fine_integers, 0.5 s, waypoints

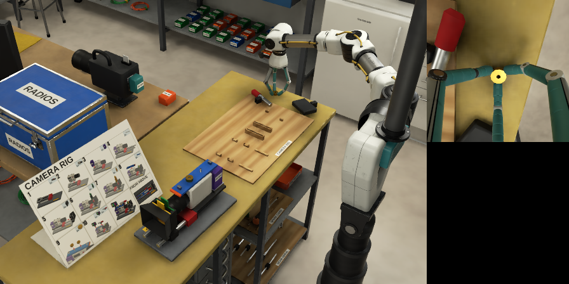R 633 -578 15, 0 0 -100, -37 -93 0, 20, tips 0 -16 199, 14 8 199, -15 9 199. Base. Camera -245 1138 1300, 45 -63 -64, -81 -58 1
63266,-57841,1467,30852,-5919,1,2012,0,-1566,19912,1426,833,19920,-1490,860,19920,0,0,0

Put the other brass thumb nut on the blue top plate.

63248,-57790,3160,30809,-5774,114,563,0,-1032,19746,633,322,19625,-814,436,19734,0,-43,-1
